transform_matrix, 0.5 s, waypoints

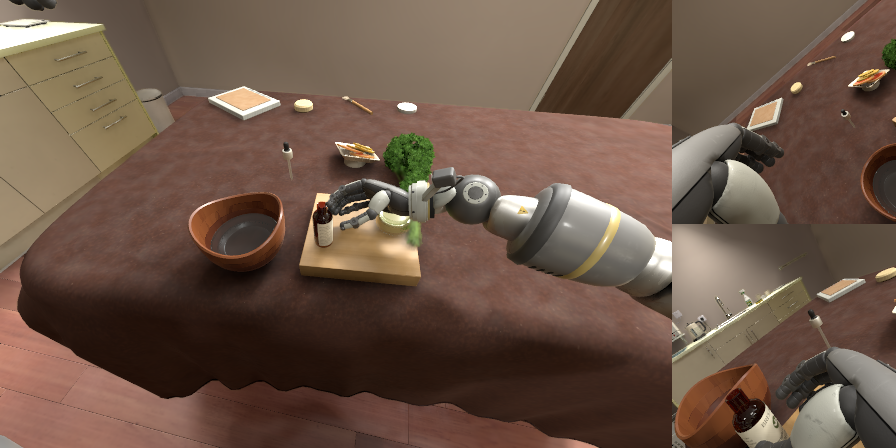R 576 24 89, -47 82 -32, 87 50 -1, 38, tips 13 15 104, 18 66 105, 3 66 105, -10 67 102, -23 68 93. L 504 284 359, 0 0 -100, -100 0 0, 81, tips 13 10 103, 18 -89 104, 3 -90 105, -11 -90 102, -24 -88 86. Camera 286 6 384, 67 5 -74, 8 -100 0
right matrix: -0.156 0.867 -0.473 0.576 0.283 0.498 0.820 0.024 0.946 -0.006 -0.323 0.089; gripper: 0.038; thumb: 0.013 0.015 0.104; index: 0.018 0.066 0.105; middle: 0.003 0.066 0.105; ring: -0.010 0.067 0.102; little: -0.023 0.068 0.093
left matrix: 0.001 -1.000 -0.001 0.504 -1.000 -0.001 0.000 0.284 0.000 0.001 -1.000 0.359; gripper: 0.081; thumb: 0.013 0.010 0.103; index: 0.018 -0.089 0.104; middle: 0.003 -0.090 0.105; ring: -0.011 -0.090 0.102; little: -0.024 -0.088 0.086

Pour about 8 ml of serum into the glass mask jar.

right matrix: -0.157 0.868 -0.472 0.555 0.284 0.497 0.820 0.058 0.946 -0.005 -0.325 0.083; gripper: 0.040; thumb: 0.013 0.013 0.104; middle: 0.003 0.066 0.106; little: -0.024 0.068 0.091
left matrix: 0.000 -1.000 0.000 0.504 -1.000 0.000 0.000 0.284 0.000 0.000 -1.000 0.359
